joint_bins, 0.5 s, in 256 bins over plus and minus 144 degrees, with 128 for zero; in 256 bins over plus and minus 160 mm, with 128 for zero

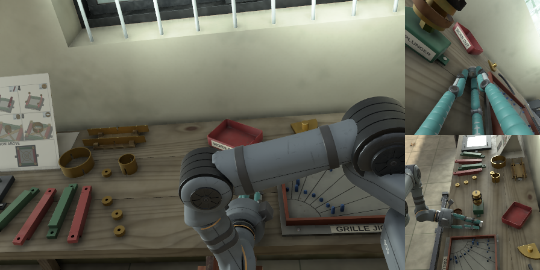R joints 50 -53 94 102 -110 89 -99, 377 -394 840, -12 -97 -23, -3 -23 97, 27. Torso joints 821. Camera 349 396 1626, 14 -79 -60, -99 -7 -13

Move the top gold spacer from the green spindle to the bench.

127 127 127 130 130 127 129 54 128
